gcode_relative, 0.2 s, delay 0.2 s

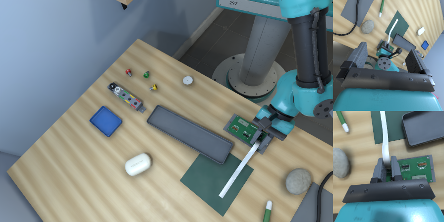R 649 107 749, 69 -15 -71, -20 -98 1, 16. L 640 226 1011, 50 -24 -83, 21 -90 39, 94. Camera 885 28 1394, -29 -32 -90, -46 87 -16

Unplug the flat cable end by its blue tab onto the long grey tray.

T1 G91 G1 X0.0 Y-0.7 Z4.6 A0.0 B0.0 C0.0 S0.4
